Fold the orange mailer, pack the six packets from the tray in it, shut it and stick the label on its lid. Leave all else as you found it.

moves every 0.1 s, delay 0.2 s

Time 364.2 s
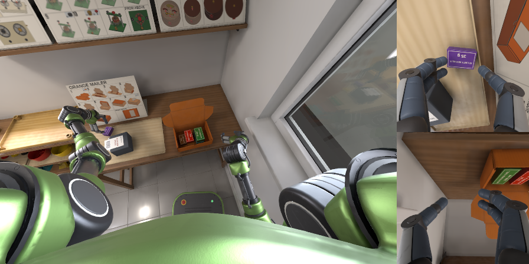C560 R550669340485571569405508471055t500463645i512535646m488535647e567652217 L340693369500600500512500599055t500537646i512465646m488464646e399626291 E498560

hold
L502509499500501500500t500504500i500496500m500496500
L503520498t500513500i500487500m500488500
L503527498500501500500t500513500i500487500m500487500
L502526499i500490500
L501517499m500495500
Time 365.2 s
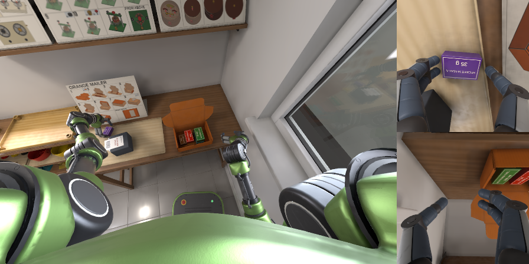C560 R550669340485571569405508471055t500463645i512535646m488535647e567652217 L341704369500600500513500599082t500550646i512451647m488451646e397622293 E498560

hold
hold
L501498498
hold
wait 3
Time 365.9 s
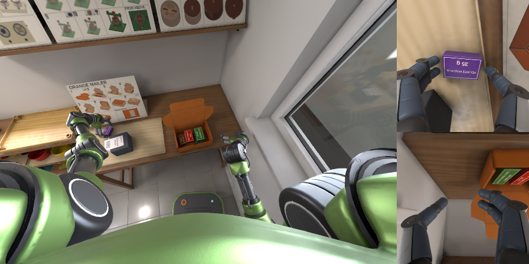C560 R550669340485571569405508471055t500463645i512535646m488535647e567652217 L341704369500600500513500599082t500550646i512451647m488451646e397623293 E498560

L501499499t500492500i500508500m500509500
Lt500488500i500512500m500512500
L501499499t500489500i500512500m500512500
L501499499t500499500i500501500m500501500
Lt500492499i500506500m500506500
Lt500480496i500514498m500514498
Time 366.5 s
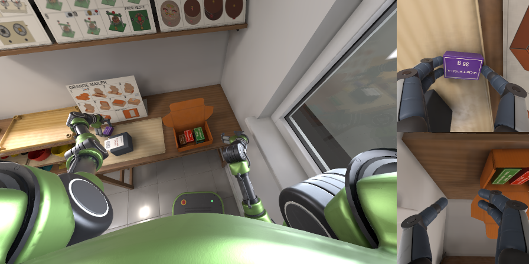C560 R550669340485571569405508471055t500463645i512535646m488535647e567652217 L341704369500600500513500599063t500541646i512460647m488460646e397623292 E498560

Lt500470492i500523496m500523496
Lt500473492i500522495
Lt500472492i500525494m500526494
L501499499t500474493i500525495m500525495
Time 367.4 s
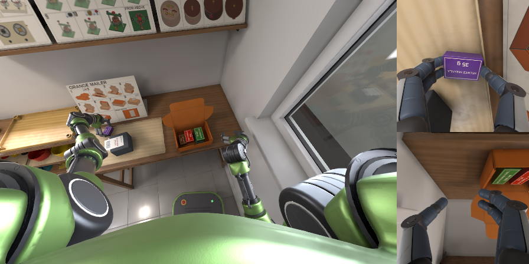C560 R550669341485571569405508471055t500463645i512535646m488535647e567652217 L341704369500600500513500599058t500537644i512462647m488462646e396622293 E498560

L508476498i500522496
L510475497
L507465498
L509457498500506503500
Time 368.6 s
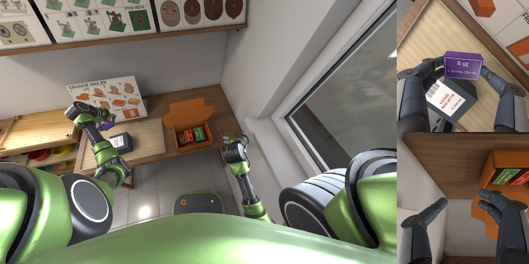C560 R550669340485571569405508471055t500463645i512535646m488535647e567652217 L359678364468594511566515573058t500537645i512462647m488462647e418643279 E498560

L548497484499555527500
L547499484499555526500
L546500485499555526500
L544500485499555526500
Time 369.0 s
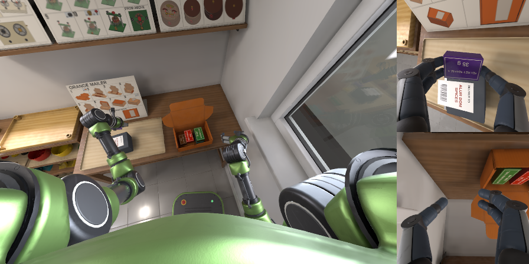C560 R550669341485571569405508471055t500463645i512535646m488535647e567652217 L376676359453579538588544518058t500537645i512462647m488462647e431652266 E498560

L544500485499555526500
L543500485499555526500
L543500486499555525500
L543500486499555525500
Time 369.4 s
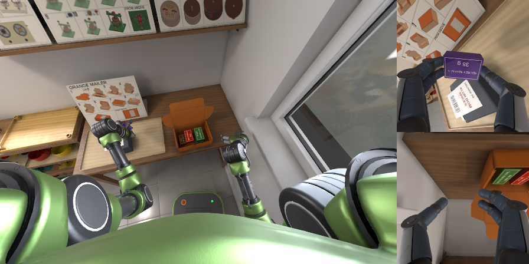C560 R549669341485571569405508471055t500463645i512535646m488535647e567652217 L393675355466566567562570463058t500537645i512462647m488462647e441656253 E498560

L542500487499555526500
L542500487498555526500
L543499487498555526500
L543499488498555526500
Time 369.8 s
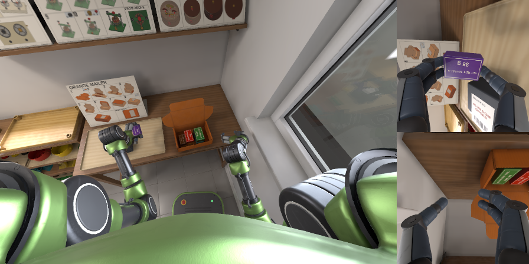C560 R549669341485571569405508471055t500463645i512535646m488535647e567652217 L409675350498561580501580439058t500537645i512462647m488462647e446656244 E498560

L543499489498555526500
L543499491498555526500
L544500494498555526500
L545501498498554526500
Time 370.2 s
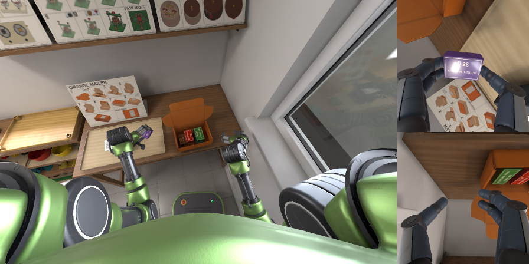C560 R549669341485571569405508471055t500463645i512535646m488535647e567652218 L425675346529567568439568460058t500537645i512462647m488462647e448656240 E498560

L547501502498554526500
L548502506498554527500
L550504509498554527500
L551506511497554528500
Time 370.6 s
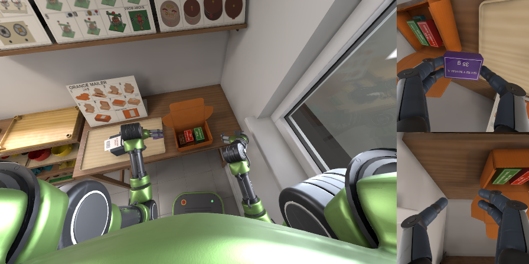C560 R549669341485571569405508471055t500463645i512535646m488535647e567652218 L442676345542581540410541512058t500537645i512462647m488462647e447656242 E498560

L551507512497554528500
L552507512497553528500
L552508511498553528500
L543506508498543523500
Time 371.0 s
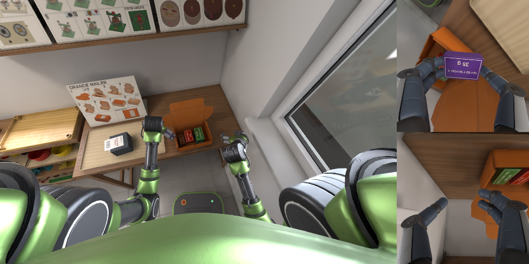C560 R549669341485571569405508471055t500463645i512535646m488535647e567652217 L459679348528596511429513569058t500537645i512462647m488462647e448656250 E498560

L525503504499525514500
hold
hold
hold
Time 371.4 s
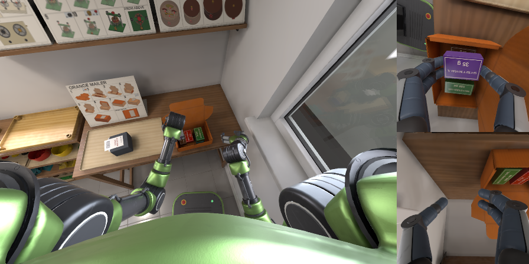C560 R549669341485571569405508471055t500463645i512535646m488535647e566652217 L474682351500600499473501596058t500537645i512462647m488462647e452655257 E498560

hold
hold
hold
L499500499
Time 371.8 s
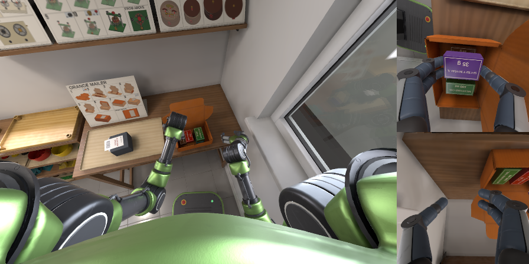C560 R549669341485571569405508471055t500463645i512535646m488535647e567652217 L475682351500600500475500597058t500537645i512462647m488462647e453655257 E498560

hold
hold
hold
L500518499
L500535499
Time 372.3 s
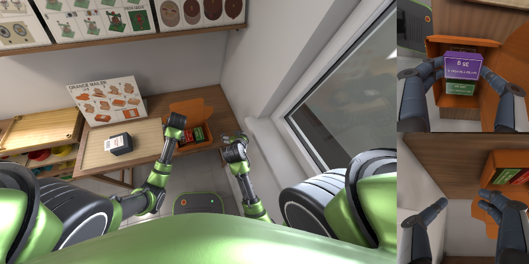C560 R549669341485571569405508471055t500463645i512535646m488535647e566652217 L474682351500600500475500597058t500537645i512462647m488462647e453655257 E498560

L500542499
L500536499
L501525500
L504514500
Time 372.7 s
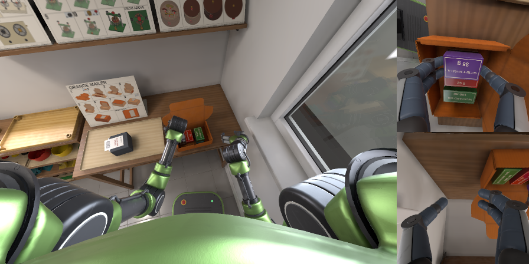C560 R549669341485571569405508471055t500463645i512535646m488535647e566652217 L474691351500600499475501597058t500537645i512462647m488462647e452655255 E498560

L506507501
L507503501
hold
hold
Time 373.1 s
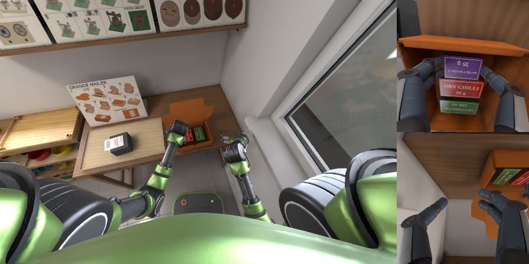C560 R549669341485571569405508471055t500463645i512535646m488535647e566652217 L475698352500600500475500597058t500537645i512462647m488462647e452655254 E498560

hold
L500501499t500482497i500517497m500517497
Lt500494499i500506499m500506499
L500500499t500501500i500499500m500499500
Lt500502500i500498500m500498500
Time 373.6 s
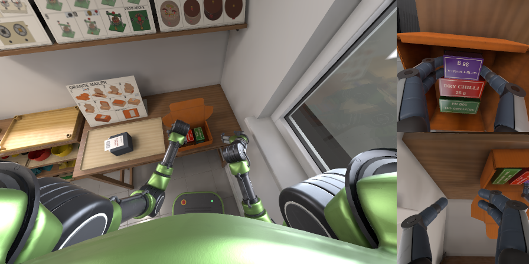C560 R549669341485571569405508471055t500463645i512535646m488535647e567652217 L477699352500600500475500597058t500537645i512462647m488462646e452655255 E498560

Lt500502500i500497500m500497500
Lt500503500i500496500m500496500
Lt500505500i500496500m500496500
Li500498500m500498500
hold
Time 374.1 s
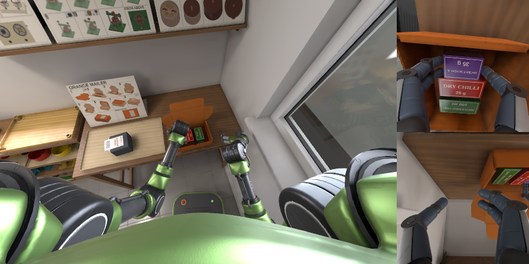C560 R549669341485571569405508471055t500463645i512535646m488535647e566652217 L477699352500600500475500597067t500541645i512458646m488458646e452655255 E498560

hold
L500498499
L500492499t500500501
L500482499
L501467499
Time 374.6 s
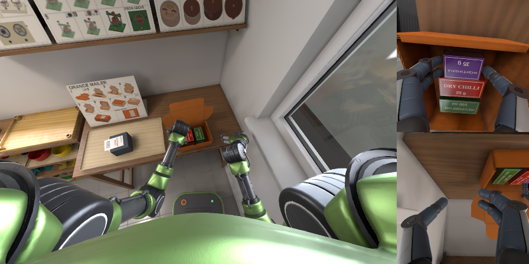C560 R549669341485571569405508471055t500463645i512535646m488535647e566652217 L477699352500600500475500597071t500545645i512456646m488456646e452655255 E498560

L503454499499498498500
L507452500493487489500
L511457500486473479500
L515464500480463472500
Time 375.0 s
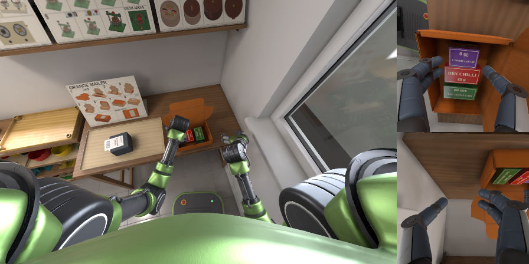C560 R549669341485571569405508471055t500463645i512535646m488535647e566652217 L477686352502600499473501596071t500545646i512456646m488456646e453655257 E498560

L517469500477458470500
L518474499473457471500
L517478498470457473500
L517482497474458471500
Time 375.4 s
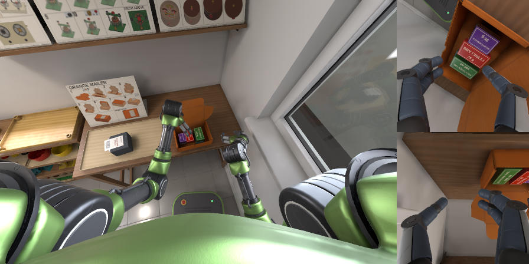C560 R549669341485571569405508471055t500463645i512535646m488535647e566652217 L484674351539591485440537571071t500545646i512456646m488456646e454652269 E498560

L517484497480457469500
L517486496480457467500
L517487496475457466500
L518489496466458465500
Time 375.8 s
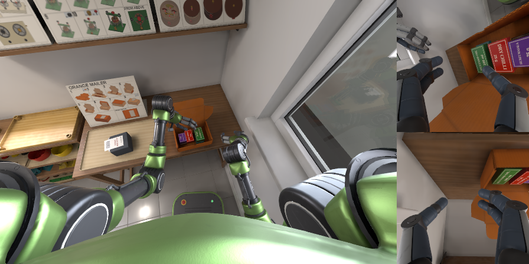C561 R549669340485571569405508471055t500463645i512535646m488535647e566652217 L491667351575565492437575520071t500545646i512456646m488456646e452650274 E498560

L518490496460461466500
L516492497461470471500
L513493498465479477500
L511495498469485481500
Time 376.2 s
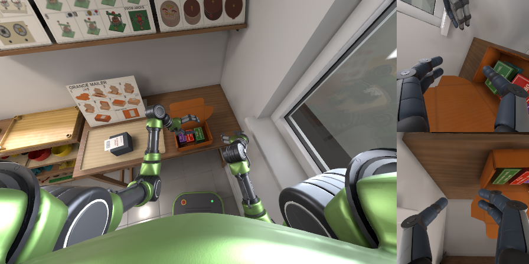C560 R549669341485571569405508471055t500463645i512535646m488535647e567652217 L499662351593531517478589460071t500545646i512456646m488456646e448653266 E498560

L512495497469487483500
L516494497460488481500
L521494498449490479500
L524496499442495479500
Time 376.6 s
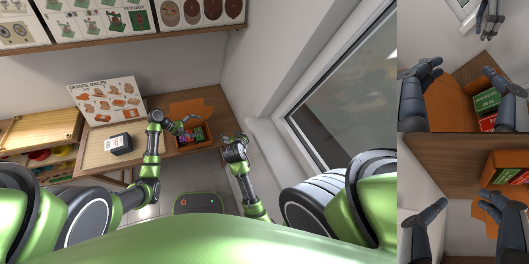C560 R549669341485571569405508471055t500463645i512535646m488535647e567652217 L503659350595517527509566426071t500545646i512456646m488456646e448654263 E498560

L524498499445500481500
L517500498462502487500
hold
L502499498
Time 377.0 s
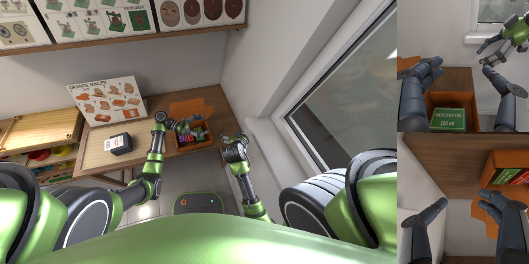C560 R549669341485571569405508471055t500463645i512535646m488535647e566652217 L512658350597512523523501403071t500545646i512456646m488456646e448653267 E498560

hold
hold
B500501500
B498508503
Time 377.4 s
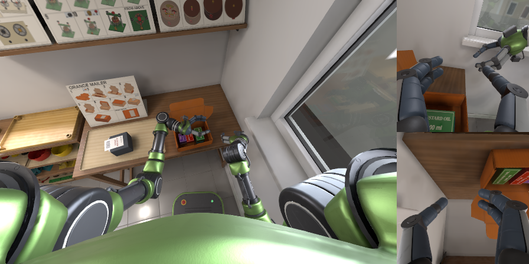C560 R549669341485571569405508471055t500463645i512535646m488535647e567652217 L513658350597511521522492403071t500545646i512456646m488456646e449652269 E498560

B494520509
B489534515
B486545520
B483552523
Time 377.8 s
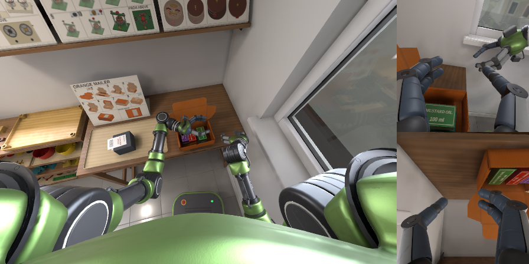C561 R548670340485571569405507471055t500463645i512535646m488535647e565652216 L511658349597511521522492403071t500545646i512456646m488456646e448652269 E498560

B482555525
B483553524
B485547521
B488537517
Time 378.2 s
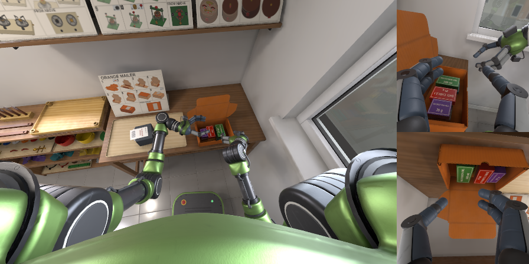C560 R550669341485571569405509471055t500463645i512535646m488535647e571652218 L513658350597510521522492403071t500545646i512456646m488456646e454652270 E498560

B492525511
B497511505
hold
hold
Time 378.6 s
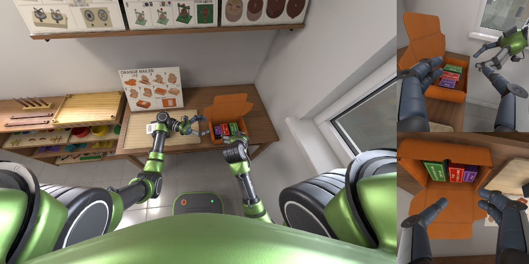C560 R551669341486571569405509471055t500463645i512535646m488535647e569652218 L514658350597510521522492403071t500545646i512456646m488456646e452652270 E498560

hold
hold
hold
hold
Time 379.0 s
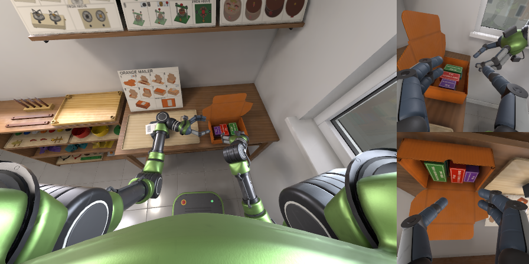C561 R549669341485571569405508471055t500463645i512535646m488535647e565652217 L512658350597511521522492403071t500545646i512456646m488456646e448652268 E498560

hold
hold
hold
hold
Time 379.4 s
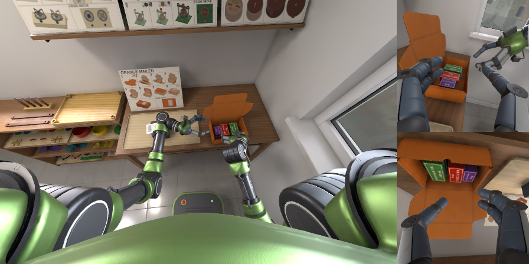C560 R550669341485571569405508471055t500463645i512535646m488535647e567652217 L513658350597511521522492403071t500545646i512456646m488457646e449652269 E498560

hold
Rt500491500i500492500m500493499
Rt500478500i500492503m500490502
Rt500483501i500481496m500481496
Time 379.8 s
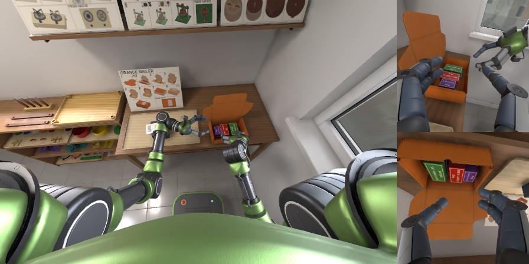C560 R549669341485571569405508471055t500463645i512535646m488535647e566652217 L513658350597511521522492403071t500545646i512456646m488456646e449652269 E498560

Rt500480499i500482495m500481495
Rt500476495i500482494m500482494
Rt500477494i500483493m500483493
Rt500481494i500484493m500484492
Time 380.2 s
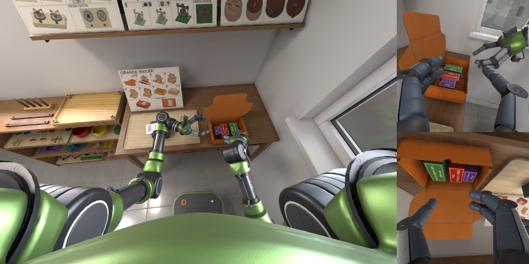C560 R549669341485571569405508471059t500440646i512516643m488516644e566652217 L513658350597511521522492403071t500545646i512456646m488456646e449652269 E498560

Rt500486495i500485493m500485492
Rt500489495i500487494m500488494
Rt500490496
Rt500491496
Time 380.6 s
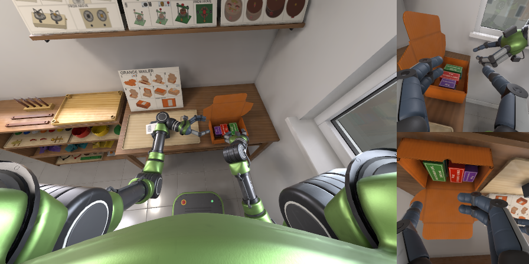C560 R549669341485571569405508471065t500416639i512498636m488497635e567652217 L513658350597511521522492403071t500545646i512456646m488456646e449652269 E498560

Rt500492495
Rt500490493
Rt500491493
Rt500493494
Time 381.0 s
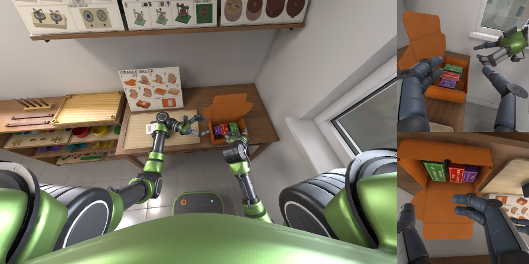C560 R549669341485571569405508471070t500405633i512492633m488492633e566652217 L513658350597511521522492403071t500545646i512456646m488456646e449652269 E498560

hold
R499500500
hold
hold
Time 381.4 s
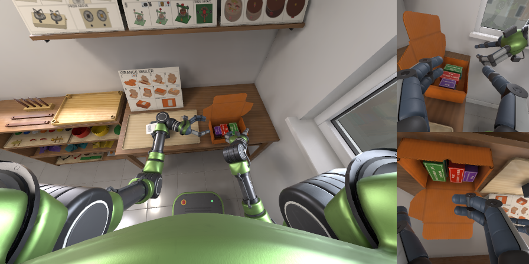C560 R549669341485571569405508471078t500397627i512492633m488492633e566652217 L513658350597511521522492403071t500545646i512456646m488456646e449652269 E498560

R500499499
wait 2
R498508514500511520500 L500494518t500492500i500508500m500509500
R497516529501523540500 L501488537t500489500i500512500m500512500
R500518542501532553500 L501484551500499500500t500488500i500512500m500512500
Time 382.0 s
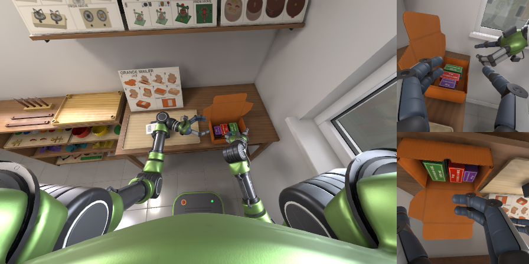C560 R549669341485570569404507472078t500396626i512492633m488492633e566652217 L513658350597511521522492403071t500545646i512457646m488457646e449652269 E498560

R506515545500535556500 L501484554499499500500t500488500i500512500m500512500
R514509544498537555500 L501484553t500494500i500504500m500504500
R521505542497538554500 L502483551t500492498i500506499m500506499
R528503540496540553500 L504484547t500496499i500503500m500503500
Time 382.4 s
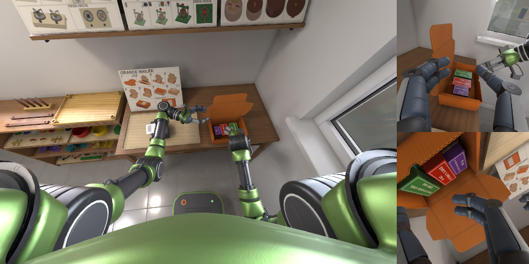C561 R550675356473555579416446508078t500396626i512492633m488492633e560655228 L513653368597510522523491403043t500531646i512470647m488471647e450646284 E498560

R534502538494540552500 L508485542500500501500t500496500i500505500m500505500
R540500535492540552500 L517490529t500499500i500501500m500501500
R545498532490539552500t500500501 L526494517t500489497i500509498m500508498
R548497528488539552500t500505505 L533499508t500499500i500502500m500502500
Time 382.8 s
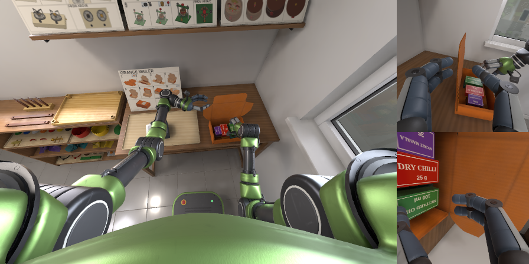C561 R560676371483544588480411540078t500396626i512492633m488492633e557656243 L515648385597510521522491403033t500525645i512475646m488475646e451633303 E498560

R551493524487538552500t500510509 L534499504500500500500t500494499i500505499m500505499
R553488517485536553500t500505504 L526499501t500504502i500498501m500498501
R555483511484533554500t500497497 L515498500
R555476504482529555500t500493494 L506499499t500504501
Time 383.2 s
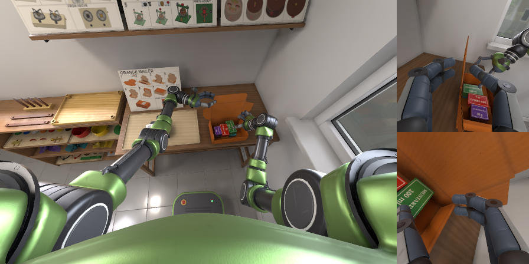C561 R578675381496550586557430543072t500402632i512492633m488492633e562655258 L527647388597511521522491403024t500520644i512479646m488479646e456626309 E498560

R552472499482525552500
R535478497488516535500
R516488497494507517500t500499499 L499498498
hold
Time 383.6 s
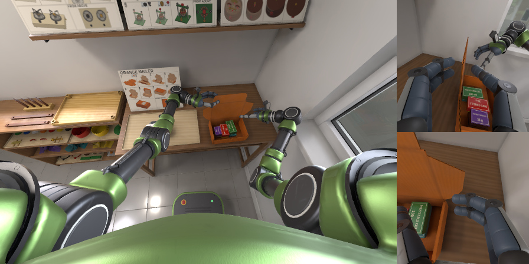C561 R598668382488563576597491523078t500397627i512492633m488492633e574651271 L529647389597511521522491403029t500524645i512477646m488477646e458625310 E498560

hold
hold
hold
hold
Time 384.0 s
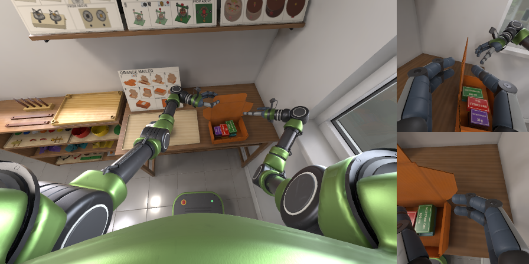C561 R600666382485565575598500520079t500396626i512492633m488492633e578649274 L529647389597511521522491403030t500524645i512477646m488477646e458625310 E498560

hold
hold
R498499499 L498498498
hold
hold
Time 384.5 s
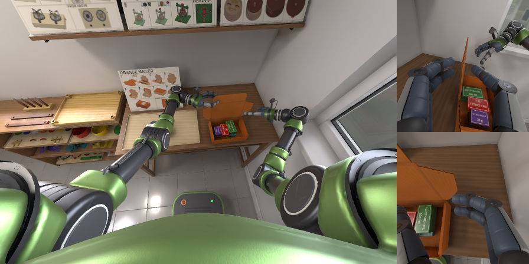C561 R600666382485564575598500520079t500396626i512492633m488492633e577649274 L529647388597511521522491403030t500524645i512477646m488477646e458625310 E498560

L499499498
hold
Lt500495500i500504500m500504500
L500499498
Lt500495500i500505500m500504500
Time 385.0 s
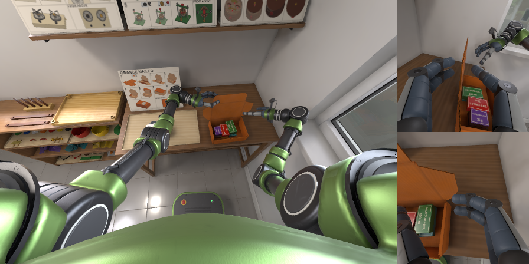C561 R600666382485564575598500520079t500396626i512492633m488492633e577649274 L529647388597511521522491403029t500524645i512477646m488477646e458625310 E498560

L500499499t500495500i500505500m500504500
L500499499t500495500i500504500m500504500
Lt500495500i500505500m500504500
L500499496508500501500t500495500i500505500m500504500
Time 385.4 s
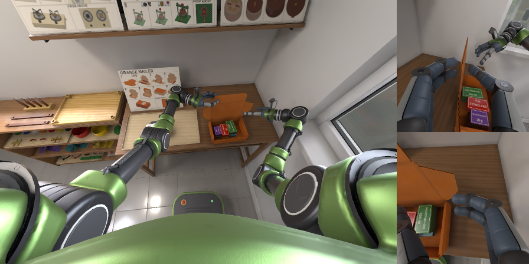C561 R600666382485564575598500520079t500396626i512492633m488492633e577649274 L530647388597511521522491403018t500517645i512483646m488482646e458625310 E498560

L500499490523500503500t500495500i500505500m500504500
L500501485537500505500t500495500i500505500m500504500
L500503483545500506500t500495500i500505500m500504500
L501505483548500506500t500495500i500502500m500504500
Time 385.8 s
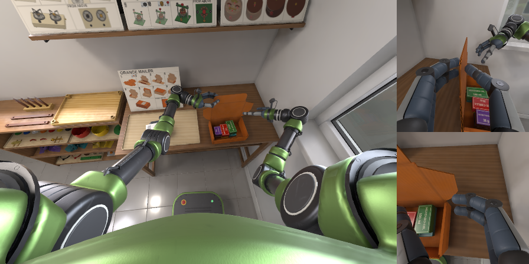C561 R599666382485564575598500520079t500396626i512492633m488492633e577649273 L530647387597509523522508403007t500511645i512488647m488487646e458627307 E498560

L501508484548500506500t500501500i500501499m500504500
L501511486548500506500t500501499m500504500
L501513488548500507500m500505500
L500514490549500507500t500498499i500506498m500499500
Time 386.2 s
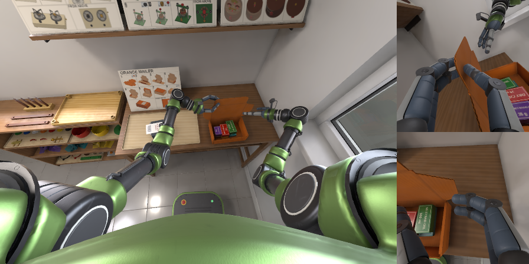C561 R600666382485564575598500520079t500396626i512492633m488492633e578649274 L531649382596501526520562424005t500510646i512484648m488491646e457637297 E498560

L500516492549500507500t500488495i500515494m500506497
L500518495548500507500t500479490i500527489m500513493
L499519497548499507500t500475485i500536484m500518490
L498520500548499506500t500479487i500537483m500516491
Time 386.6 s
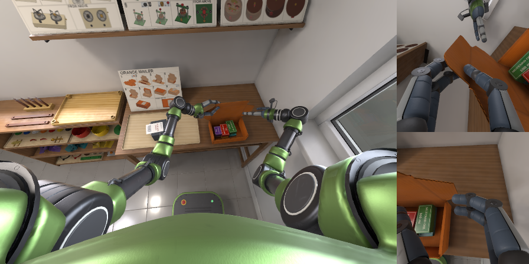C560 R600666382485564575598500520079t500396626i512492633m488492633e577649274 L531653379597493524513596474005t500508645i512477650m488495645e457644287 E498560

L497521502549499506500t500481489i500532485m500518490
L496518503539499506500i500527487m500520489
R499499500 L496513502523499504500i500524489
Lm500522488
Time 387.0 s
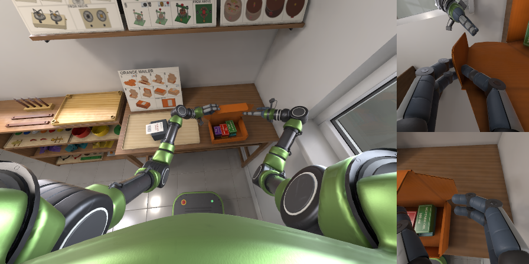C560 R599666382485564575598500520079t500396626i512492633m488492633e577649275 L531658379597486518507594534000t500504643i512487647m488493645e456648280 E498560

hold
Rt500502502 Lm500523487
Rt500504503
Rt500505505 L497503499491501500500t500491495i500512495m500513494
